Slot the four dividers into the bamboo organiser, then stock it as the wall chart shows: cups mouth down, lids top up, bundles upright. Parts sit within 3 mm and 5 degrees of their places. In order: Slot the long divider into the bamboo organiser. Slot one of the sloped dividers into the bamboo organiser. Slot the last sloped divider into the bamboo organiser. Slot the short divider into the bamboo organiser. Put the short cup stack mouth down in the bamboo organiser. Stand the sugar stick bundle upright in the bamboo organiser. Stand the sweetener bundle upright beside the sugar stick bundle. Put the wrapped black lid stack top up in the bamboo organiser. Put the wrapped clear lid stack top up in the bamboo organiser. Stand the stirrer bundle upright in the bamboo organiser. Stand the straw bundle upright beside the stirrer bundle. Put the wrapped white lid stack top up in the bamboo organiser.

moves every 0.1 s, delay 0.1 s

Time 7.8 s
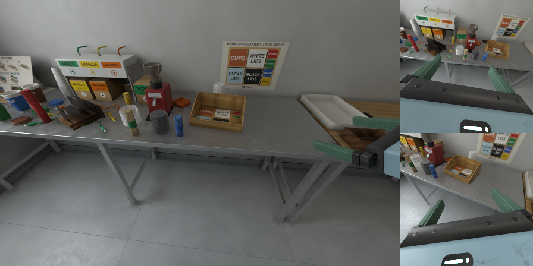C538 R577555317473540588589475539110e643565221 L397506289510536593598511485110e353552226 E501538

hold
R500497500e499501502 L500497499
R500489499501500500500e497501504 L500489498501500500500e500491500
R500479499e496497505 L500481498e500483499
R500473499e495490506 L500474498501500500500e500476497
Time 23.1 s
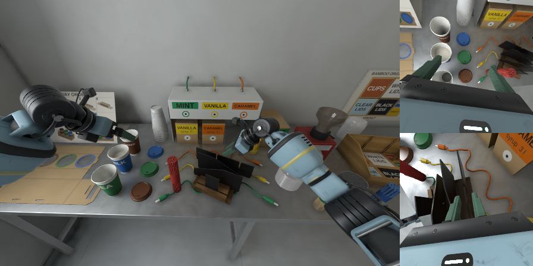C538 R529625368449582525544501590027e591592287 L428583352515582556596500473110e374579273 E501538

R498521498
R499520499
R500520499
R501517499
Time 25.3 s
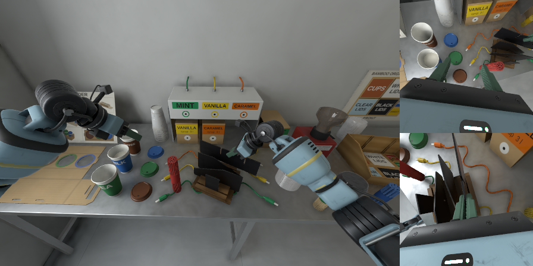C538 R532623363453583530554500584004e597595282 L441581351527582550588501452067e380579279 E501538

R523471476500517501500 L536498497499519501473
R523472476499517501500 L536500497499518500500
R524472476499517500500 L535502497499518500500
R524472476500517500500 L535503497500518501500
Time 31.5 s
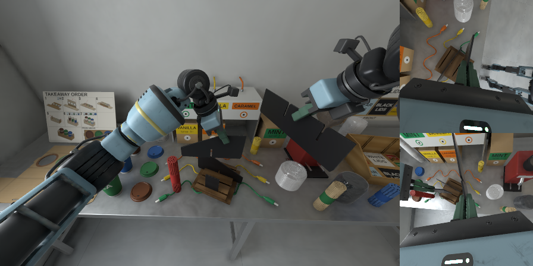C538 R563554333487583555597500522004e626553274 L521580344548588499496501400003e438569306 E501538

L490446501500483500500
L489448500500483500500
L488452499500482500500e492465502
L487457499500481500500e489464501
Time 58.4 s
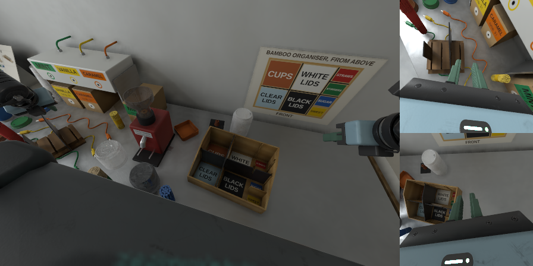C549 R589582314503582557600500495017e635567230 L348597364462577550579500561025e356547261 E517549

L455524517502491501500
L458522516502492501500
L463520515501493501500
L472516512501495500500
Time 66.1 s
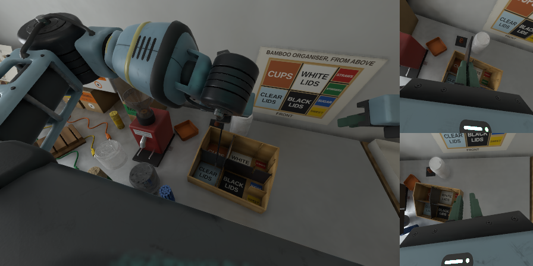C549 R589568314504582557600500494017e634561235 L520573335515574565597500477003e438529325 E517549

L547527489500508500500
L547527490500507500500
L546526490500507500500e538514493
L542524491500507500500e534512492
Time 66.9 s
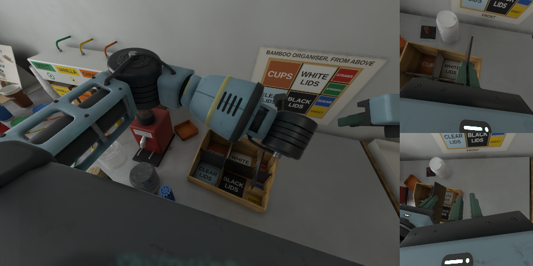C549 R589567314504582557600500494017e634560235 L555594328527574562592501460003e468541321 E517549

L502501500
L501500500500501500500
L500500500
hold
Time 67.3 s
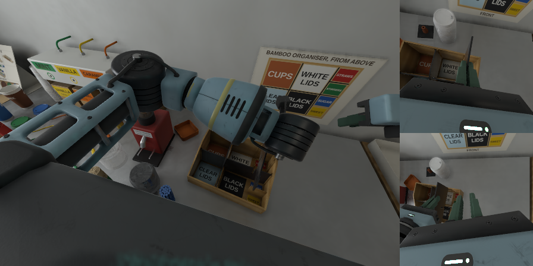C549 R589568314503582557600500494017e634561235 L556594328528574561591500459003e470542321 E517549

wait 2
L499505500
L499511501
L499515501
L500517500
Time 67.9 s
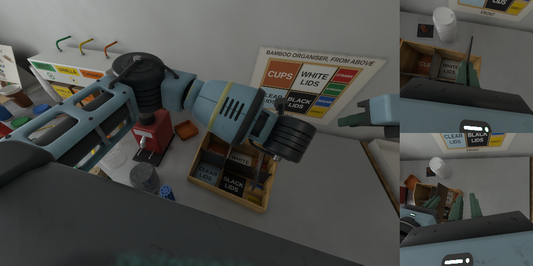C549 R589568314503582557600500494017e634561235 L555597328527574561591500459003e470544321 E517549

L500518499
L500518500
L500519500
L500519500
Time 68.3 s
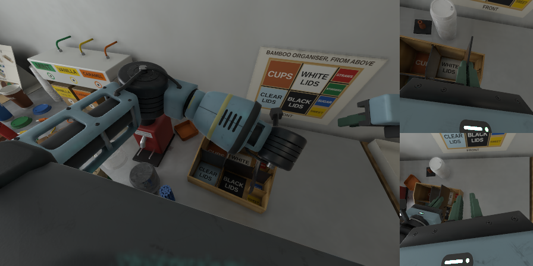C549 R589568314503582557600500494017e634561235 L555604328527574561591500459003e470548321 E517549

L500520500
L500519500
L500519500e503508498
L500519500e503507498
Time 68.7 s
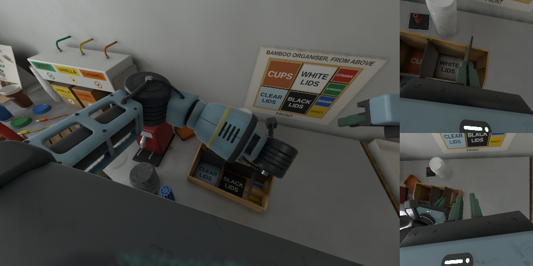C549 R589568314503582557600500494017e634561235 L555613328527574561591501459003e471554320 E517549

L500519499
L500519500
L500515500
L500512500
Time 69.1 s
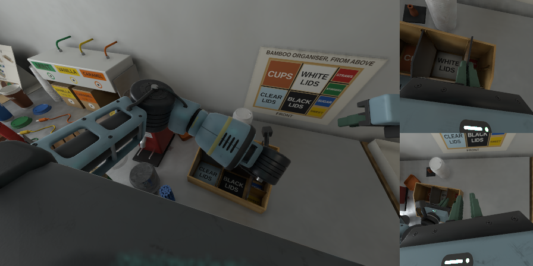C549 R589568314503582557600500494017e634561235 L555621329527574562591501459003e472558319 E517549

L500510500
L500508500
hold
hold
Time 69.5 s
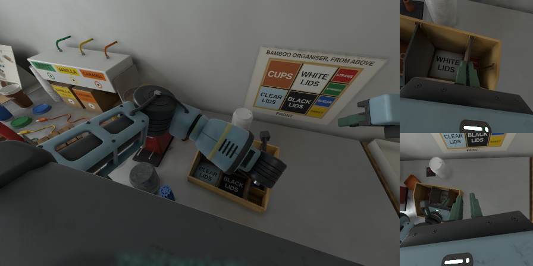C549 R589568314503582557600500494017e634560235 L555626329527574562591501459003e472561318 E517549

L499501500500500500513
hold
L500501500
hold
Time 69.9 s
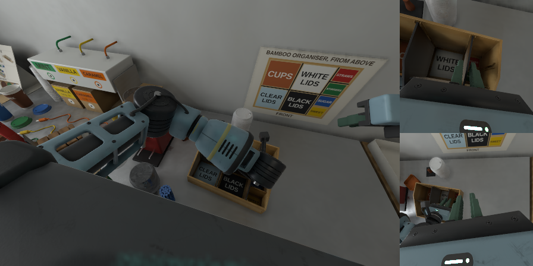C549 R589568314503582557600500494017e634561235 L555626329527574562591501459016e472561318 E517549

hold
hold
L500491500
L500481500
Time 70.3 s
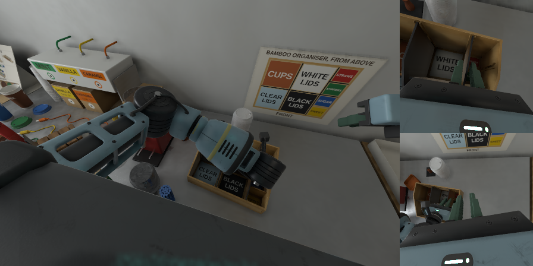C549 R589568314503582557600500494017e634561235 L555626329527574562591501459016e472561318 E517549

L500472501
L500466500
L500464500e499476503
L501466500
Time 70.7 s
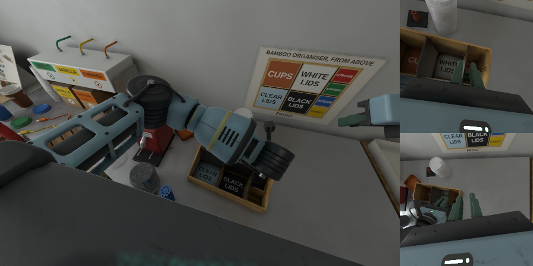C549 R589568314503582557600500494017e635560235 L555613328528574562591500459016e471555320 E517549

L500472501
L500480500
L500489500
hold
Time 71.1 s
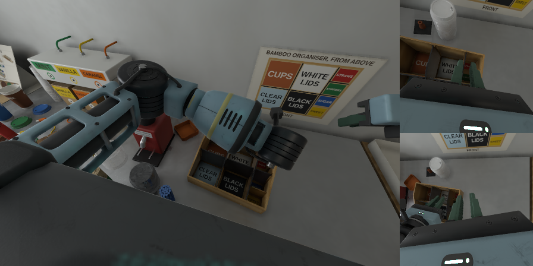C549 R589568314503582557600500494017e635561235 L556602328528574562591500459016e470547321 E517549

L500499500
hold
hold
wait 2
B499502499
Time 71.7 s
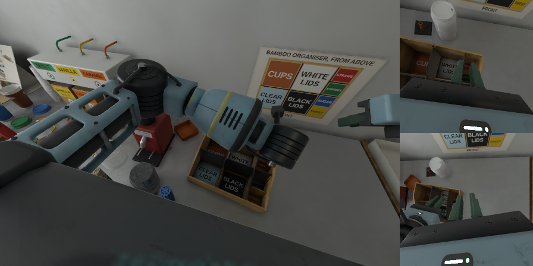C549 R589567314503582557600500494017e634560235 L556602328527574562591500459016e470546321 E517549

B498505499
L499500500 B498508498
B497511498
B496514497
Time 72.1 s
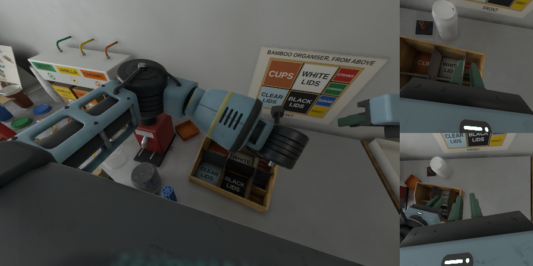C549 R589567314503582557600500495017e635561235 L555602328527574562591501459016e470546321 E517549

B495516496
B494518496
B494520495
B493523495
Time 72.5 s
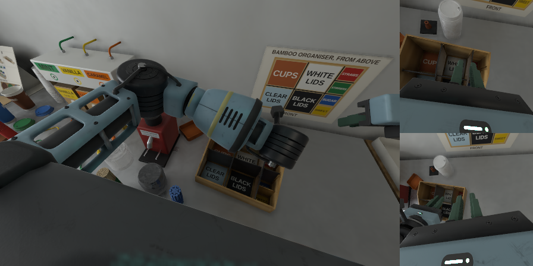C549 R589568314503582557600500494017e635561235 L555602328527574562591501459016e471546321 E517549

B492525494
B492527494
B491529493
B491530493
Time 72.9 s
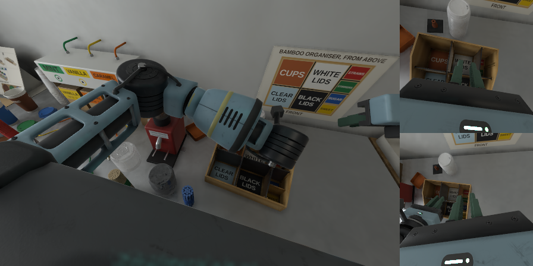C549 R589567314503582557600500494017e636561236 L555602328527574562591500459016e471546321 E517549

B490532492
B490534492
B489535492
B489536491
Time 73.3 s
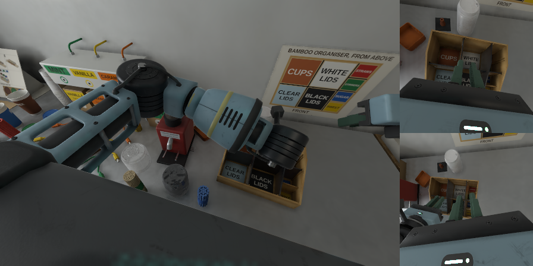C549 R589568314503582557600500495017e636561236 L555602328527574562591501459016e472546321 E517549

B489538491
B488539491
B488539491
B488539491
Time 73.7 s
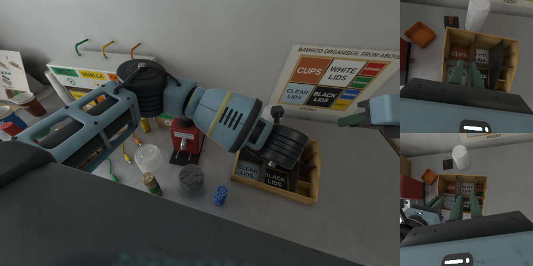C549 R589568314503582557600500495017e637560236 L555602328527574562591500459016e472546320 E517549

B488540491
B488540490
B488540490
B488540491
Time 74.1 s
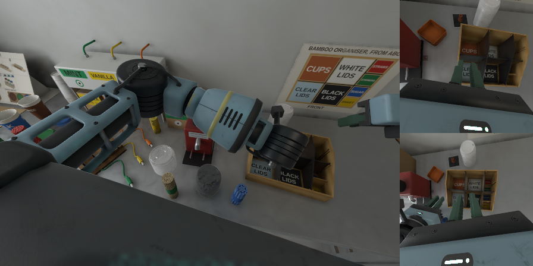C549 R589567314503582557600500494017e637561236 L555602328527574562591500459016e472546320 E517549

B488539491
B488538491
B488538491
B489537491
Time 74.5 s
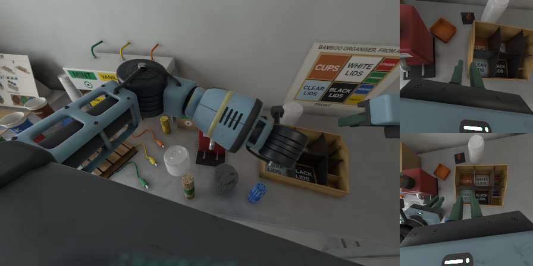C549 R589567314503582557600500494017e637561236 L555602328527574562591500459016e472546320 E517549

B489536491
B489535492
B490534492
B491532493
